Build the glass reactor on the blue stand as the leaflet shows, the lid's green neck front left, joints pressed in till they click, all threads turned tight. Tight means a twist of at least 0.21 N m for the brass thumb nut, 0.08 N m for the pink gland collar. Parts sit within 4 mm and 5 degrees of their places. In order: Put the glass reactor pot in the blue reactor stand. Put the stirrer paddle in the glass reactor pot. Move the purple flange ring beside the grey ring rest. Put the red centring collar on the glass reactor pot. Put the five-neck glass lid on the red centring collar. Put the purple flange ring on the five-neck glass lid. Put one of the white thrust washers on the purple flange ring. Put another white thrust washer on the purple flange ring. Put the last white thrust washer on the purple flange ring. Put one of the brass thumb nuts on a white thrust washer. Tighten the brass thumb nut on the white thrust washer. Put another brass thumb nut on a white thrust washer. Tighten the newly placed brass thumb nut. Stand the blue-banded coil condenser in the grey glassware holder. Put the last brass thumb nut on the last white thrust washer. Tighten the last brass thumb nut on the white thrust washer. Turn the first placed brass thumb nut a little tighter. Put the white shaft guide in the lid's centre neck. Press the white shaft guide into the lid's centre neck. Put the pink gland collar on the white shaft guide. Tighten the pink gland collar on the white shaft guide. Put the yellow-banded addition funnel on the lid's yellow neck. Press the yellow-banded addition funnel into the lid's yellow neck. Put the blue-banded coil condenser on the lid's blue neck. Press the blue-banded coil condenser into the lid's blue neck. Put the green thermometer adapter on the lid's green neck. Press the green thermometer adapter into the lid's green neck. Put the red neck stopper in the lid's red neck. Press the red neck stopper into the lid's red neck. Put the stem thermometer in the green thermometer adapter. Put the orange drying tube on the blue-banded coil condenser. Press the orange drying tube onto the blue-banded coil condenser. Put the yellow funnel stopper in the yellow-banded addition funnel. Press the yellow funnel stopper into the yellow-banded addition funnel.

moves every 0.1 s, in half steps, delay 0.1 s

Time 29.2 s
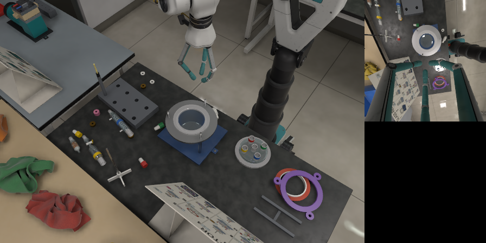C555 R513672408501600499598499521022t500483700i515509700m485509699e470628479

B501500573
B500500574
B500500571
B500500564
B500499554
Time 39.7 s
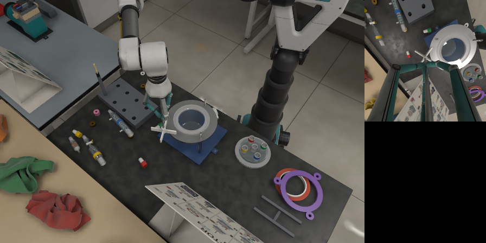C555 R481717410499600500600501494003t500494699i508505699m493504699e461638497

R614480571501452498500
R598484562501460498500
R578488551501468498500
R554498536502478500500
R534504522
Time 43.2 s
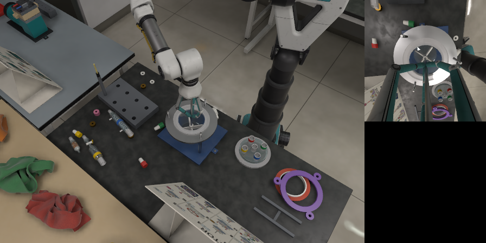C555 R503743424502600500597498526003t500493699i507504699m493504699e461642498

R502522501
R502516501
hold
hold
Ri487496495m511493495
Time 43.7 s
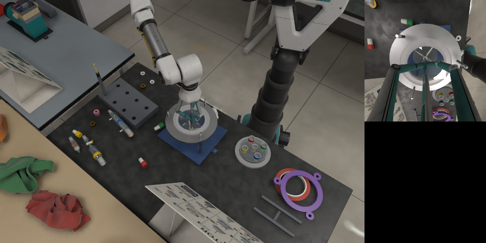C555 R503747425502600500597498526003t500493699i508504699m493504699e461643497

hold
hold
R504498501t500503499i494497498m506497498
Rt500499500i500499500m500501500
Ri501500500m499501500
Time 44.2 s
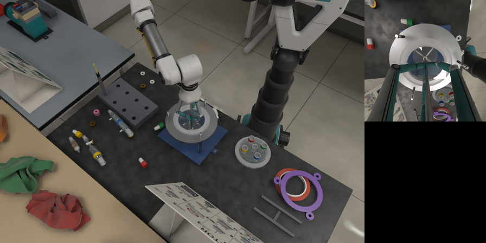C555 R503748425502600500597498526004t500493699i508505699m492504699e461643496

Rt500499500i501501500m499501500
R502496501t500498500i502501500m499501500
Rt500497500i502502500m498501500
Rt500491500i507504500m493504500
Ri506503500m494503500
hold
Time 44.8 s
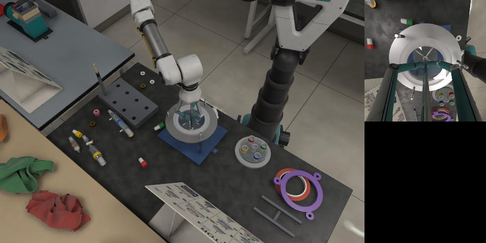C555 R503747425502600500597498526018t500485699i513508700m487508700e461643497

hold
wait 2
R502488501t500494500i504503500m495503500
R502476501t500489500i509505500m490506500
R502456500t500484500i513508500m486508500
R502436500t500483500i515509500m485509500
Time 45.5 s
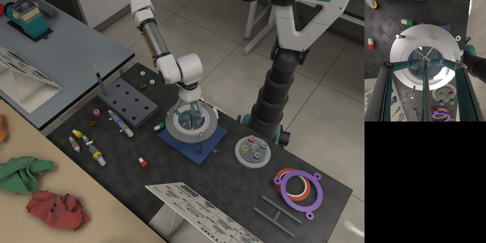C555 R503745425502600500597498526044t500471699i524514700m475514700e461642498

R502404500t500483500i516509500m485509500
R500378502t500483500i516509500m485509500
R500358502t500483500i516509500m485509500
R500352502t500483500i515509500m485509500
R500368502t500483500i515509500m485509500
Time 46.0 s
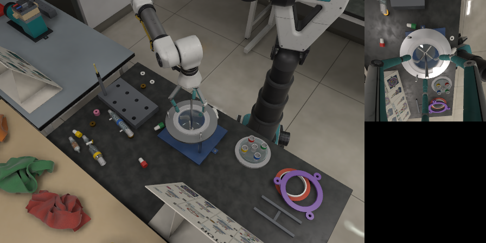C555 R502722424502600499597498526100t500443700i549528700m452528700e462638503

R502390501502498501500t500483500i515509500m484509500
R511424495502496501500t500483500i515509499m484509499
R525454486502492501500t500483500i515508499m485509499
R549484472502484501500t500483500i515508500m485508500
R573510455502474501500t500484500i515509500m485508500e490512408
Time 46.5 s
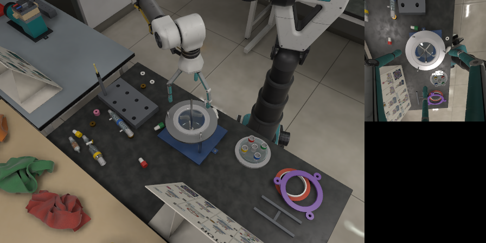C555 R505708423501600500595499530158t500414700i573542700m426543699e461636499

R598534439502466501500i510506500
R616550428502460501500t500495500
R627562421502458501500m499501500
R633568420502456501500
R635568419502454501500e546546326
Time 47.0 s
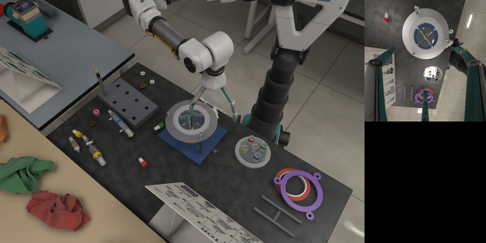C555 R526717409500600503585499553175t500404700i583548700m416548699e462643467

R637570419500454502500e561546330
R637570419500454502500e575544337
R637570419502454501500
R635570419502454501500
R635570419502454501500
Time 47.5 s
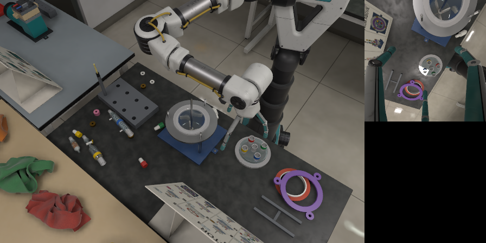C555 R552731392497600505564498577175t500404700i583548700m416548699e478652433

R635570421502454500500
R635570419502454500500
R633570420502454500500
R632570418502454500500
R633568420502456500500
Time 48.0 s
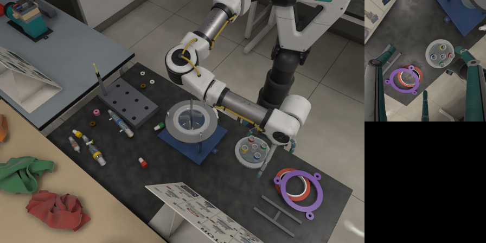C555 R578746376495600507537495593175t500404700i583548700m416548699e503662410

R633570420502456500500
R633568420502456500500
R629568423502456500500
R617560430502460500500
R597552441502466500500
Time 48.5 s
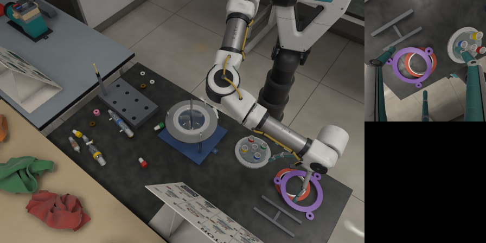C555 R603759360493599509508492599175t500404700i583548700m416548699e533668398

R570540458502476500500
R545532474500484498500
R524528488
R510526498
R504518501
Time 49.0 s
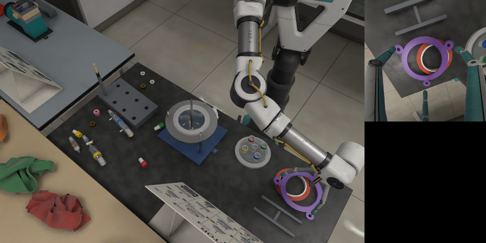C555 R612767355492599509496490599175t500404700i583548700m416548699e547671397

hold
hold
R500500502
R500500502
hold
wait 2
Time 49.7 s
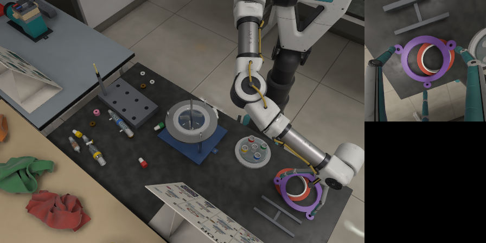C555 R612768355492599509496491600175t500404700i583548700m416548699e547672397

hold
hold
R500498502
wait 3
R500510502
R499524504
R499540504
R499546506
R499544506
